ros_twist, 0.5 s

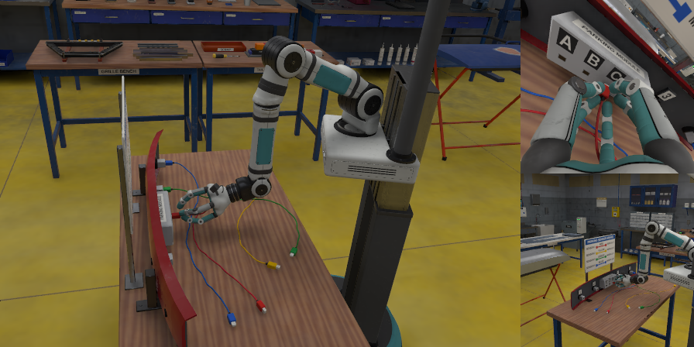R 591 282 84, 90 31 -31, 22 -93 -29, 23, tips 0 -19 146, 18 -6 147, 11 15 147, -12 16 146, -19 -6 147. Base. Camera 311 1441 910, 4 -87 -50, -99 -8 7

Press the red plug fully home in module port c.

twist: {linear: {x: 0.018, y: 0.007, z: -0.001}, angular: {x: 0.00, y: 0.00, z: 0.00}}
gripper: {position: 0.022}
thumb: {thumb_x: 0.000, thumb_y: -0.002, thumb_z: 0.004}
index: {index_x: 0.007, index_y: -0.003, index_z: 0.006}
middle: {middle_x: 0.005, middle_y: 0.007, middle_z: 0.006}
ring: {ring_x: -0.002, ring_y: 0.004, ring_z: 0.006}
little: {little_x: -0.005, little_y: -0.001, little_z: 0.006}
cmd_vel: {linear: {x: -0.001, y: 0.000}, angular: {z: 0.000}}
